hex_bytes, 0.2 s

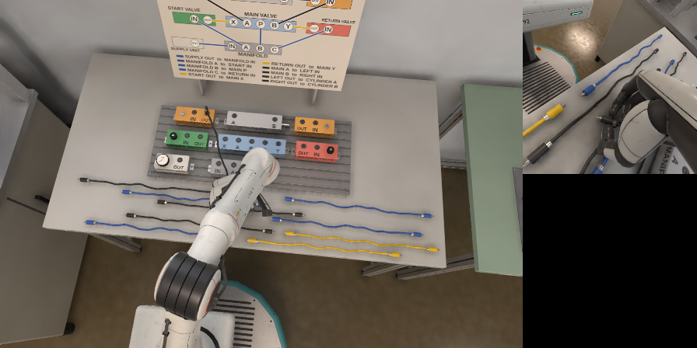R -85 1229 285, 18 98 -5, -96 16 -22, 7, tips 24 46 155, 25 88 157, 9 62 105, -14 57 94, -31 55 85. Base. Camera 1230, 0 95 32, 100 0 0

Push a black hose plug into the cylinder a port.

8017FE7FC800800800F3080080C8008007EE801800800800800800800800800800800800800
